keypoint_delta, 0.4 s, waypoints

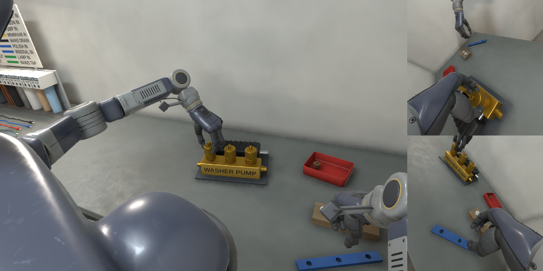R 247 498 374, 0 100 0, 0 0 100, 27, tips 15 26 124, 24 68 126, 6 68 125, -10 40 67, -21 39 60. L -33 484 733, 1 100 -1, -77 1 64, 30, tips 15 -24 124, 24 -69 125, 6 -70 125, -10 -43 56, -22 -41 51. Base. Camera 594, -6 51 86, 99 11 0

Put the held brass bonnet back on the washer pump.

R501500499499500505499500496t500500500i500500500m500500500r500500500l501500500 L501501498488499493510500509t500503500i500497500m500497500r500500500l501500500 B500500500
